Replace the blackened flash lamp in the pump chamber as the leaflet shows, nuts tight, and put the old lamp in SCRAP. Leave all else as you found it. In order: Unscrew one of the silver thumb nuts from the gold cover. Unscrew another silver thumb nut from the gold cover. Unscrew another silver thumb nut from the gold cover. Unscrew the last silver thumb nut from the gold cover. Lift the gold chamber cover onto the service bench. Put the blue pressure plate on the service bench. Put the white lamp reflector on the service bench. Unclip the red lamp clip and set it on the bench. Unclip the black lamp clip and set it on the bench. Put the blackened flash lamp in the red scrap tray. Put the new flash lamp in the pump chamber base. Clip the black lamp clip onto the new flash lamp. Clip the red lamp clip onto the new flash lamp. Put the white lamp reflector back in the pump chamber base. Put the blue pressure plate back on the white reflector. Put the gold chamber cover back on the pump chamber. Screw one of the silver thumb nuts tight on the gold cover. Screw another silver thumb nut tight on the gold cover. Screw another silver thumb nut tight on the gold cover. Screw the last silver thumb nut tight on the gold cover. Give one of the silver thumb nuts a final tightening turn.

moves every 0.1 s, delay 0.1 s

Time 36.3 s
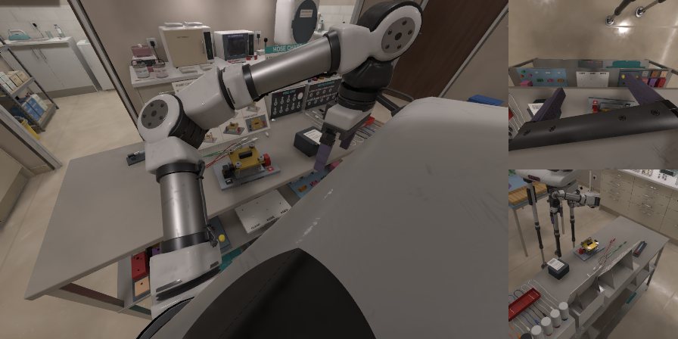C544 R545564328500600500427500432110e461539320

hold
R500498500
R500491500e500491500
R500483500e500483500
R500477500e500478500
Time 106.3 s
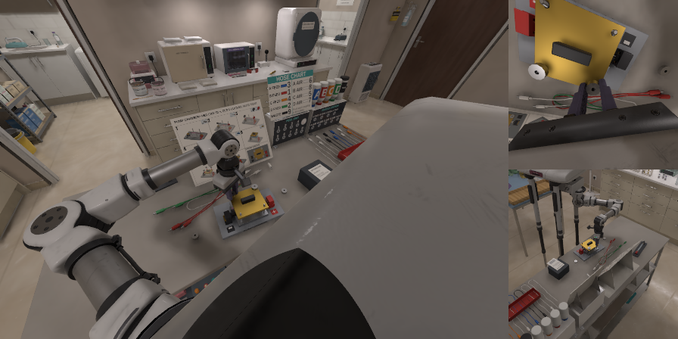C544 R478627347500600499464499407022e409577289

R500500500500440500500
R501500500500440500500
R501500500500440500500
R500500500500441500500
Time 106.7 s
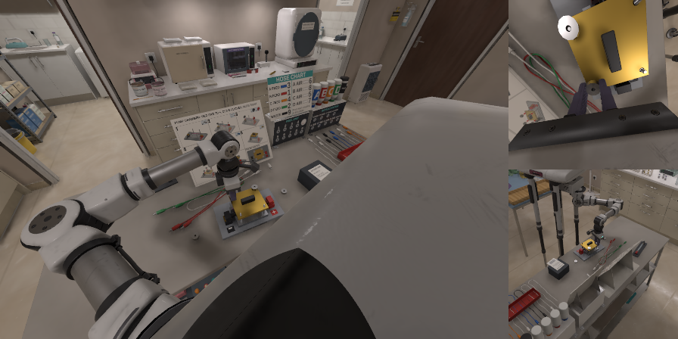C544 R478627347500600500560500420022e409576289

R500500500500441500500e500499500
R500500500500440500500
R501500500500440500500
R501500500500440500500
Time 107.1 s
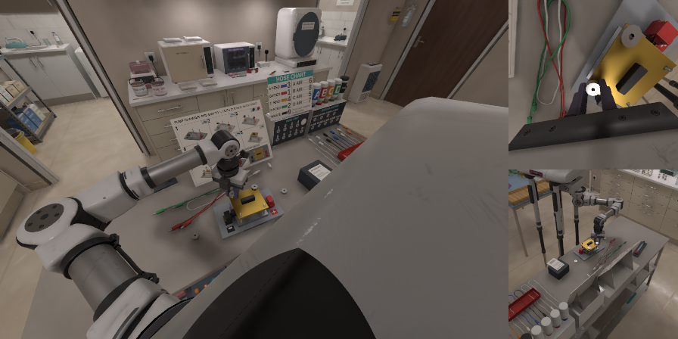C544 R478627347500600500599500486022e409574289

R501500500500440500500
R500500500500440500500
R500500500500440500500e500497500
R501500500500440500500
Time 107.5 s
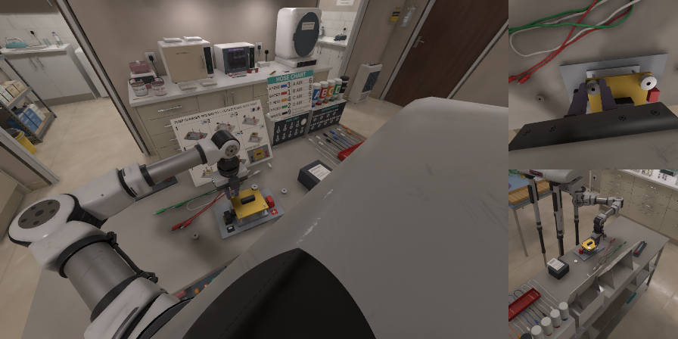C544 R478627347500600499573501569022e409572289

R501500500500440500500
R501500500500441500500
R501500500500441500500
R501500500500444500500
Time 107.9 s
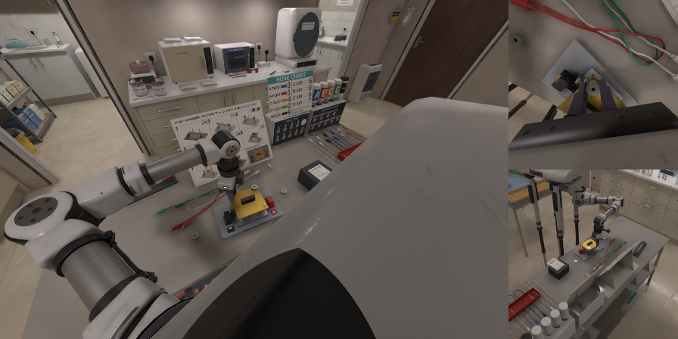C544 R478627347500600499492501600022e410569289

R501500500500465500500
R501500500500487500500
hold
hold
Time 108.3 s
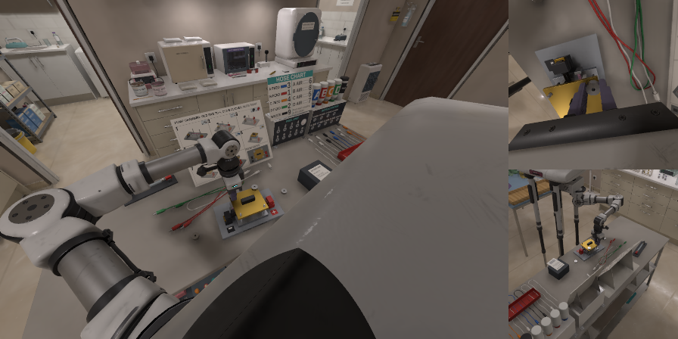C544 R478627347500600499461501592022e410567289

R501500500500501500510
R501500500500504500508
R501500500500514500500
R501500500500526500500e499506500
R500500500500541500500
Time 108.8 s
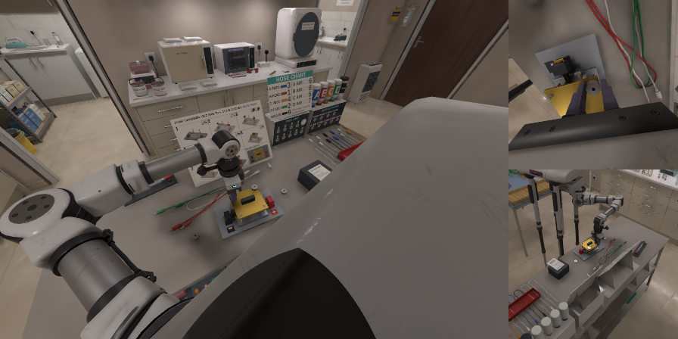C544 R478627347500600499474501597032e410568289

R499500500500554500500
R499500500500559500500
R500500500500559500500e499508500
R500500500500560500500
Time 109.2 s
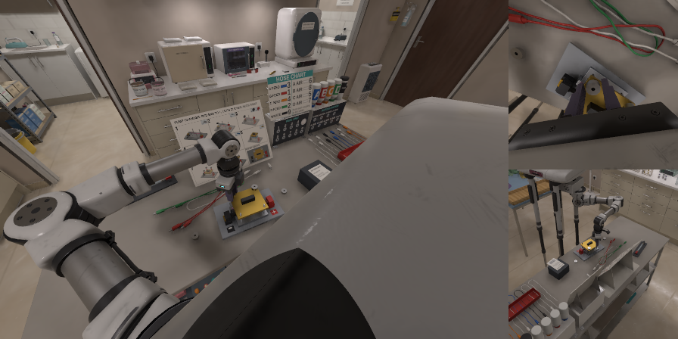C544 R478627347500600499560501580030e409571289

R500500500500560500500
R500500500500560500500
R500500500500560500500e499509500
R500500500500559500500
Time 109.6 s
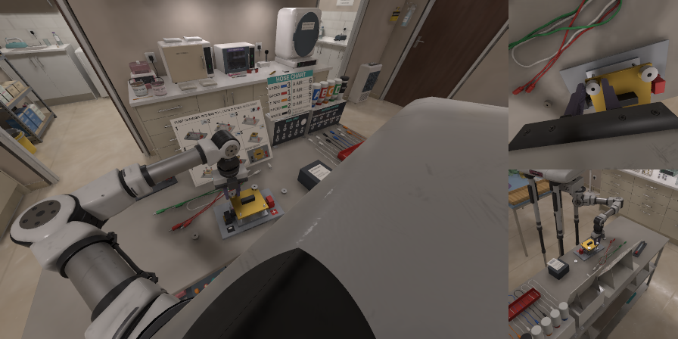C544 R478627347500600499600500503030e409574289

R500501500500559500500
R500501500500560500500
R500500500500560500500e500505500
R500500500500560500500
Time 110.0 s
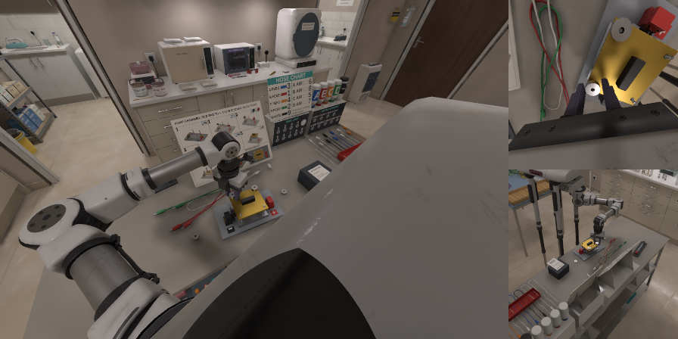C544 R478628347500600500573500431030e409576289

R500500500500560500500
R500499500500559500500e500505501
R500500500500559500500
R500500500500560500500
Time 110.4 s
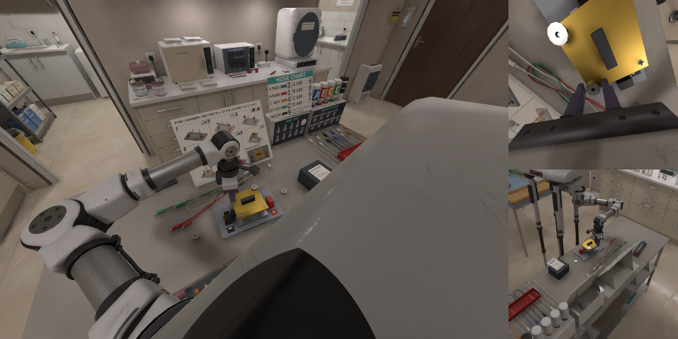C544 R478627347500600500492500400030e409578289

R500500500500560500500
R500500500500560500500e501504501
R500500500500556500500
R500500500500535500500
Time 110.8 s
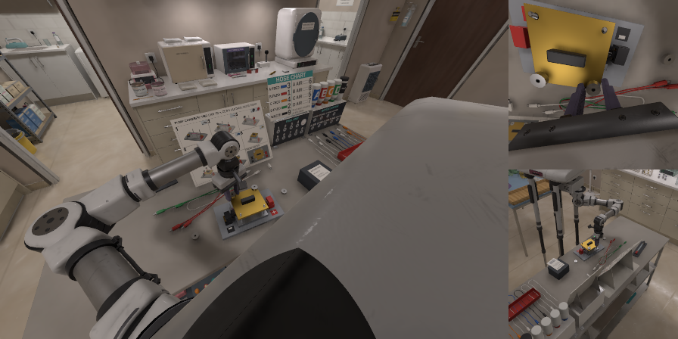C544 R478627347500600499417500444030e409579289

hold
hold
R500500500500500501500
R500500500500500501487
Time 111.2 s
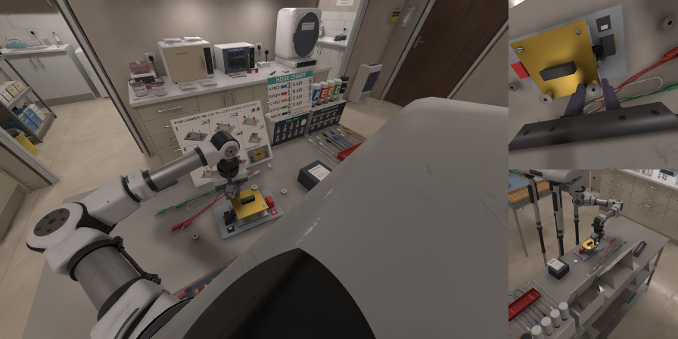C544 R478627347500600499408500462030e409579290

hold
R500500500500497500500
R500500500500487500500
R500500500500475500500
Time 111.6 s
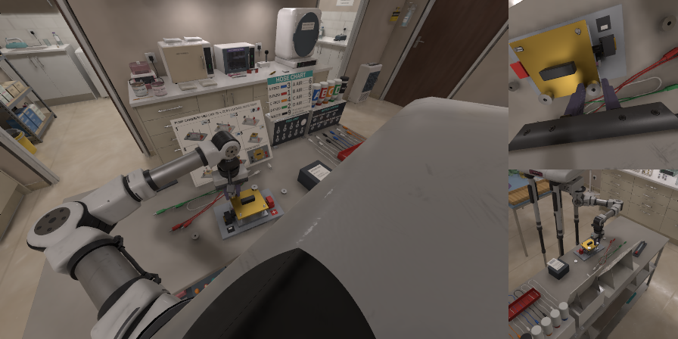C544 R478627347499600499409499458023e409578290

R500500501500459499500e500500500
R500500501500446499500
R500500500500441500500
R500500500500441500500e500499500
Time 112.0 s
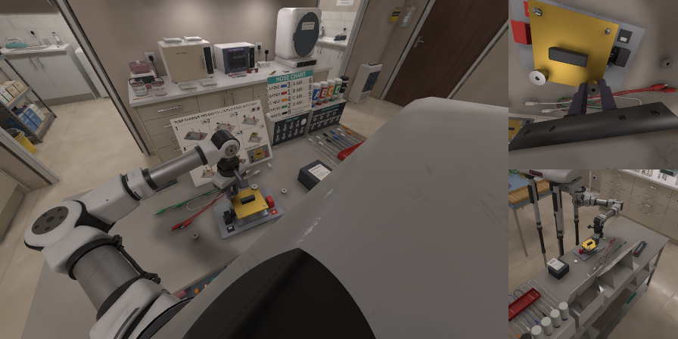C544 R478627347500600499464499407022e409577290

R500500500500441500500
R500500500500440500500
R500500500500440500500
R500500500500440500500
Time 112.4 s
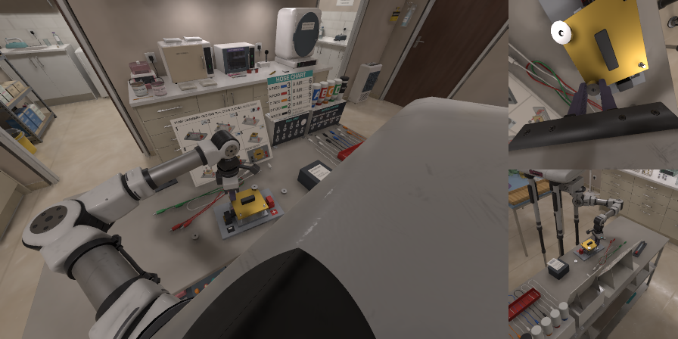C544 R478627347500600499551499414022e409576289

R500500499500440500500e500499500
R500500499500440500500
R500500499500440500500
R500500499500440500500
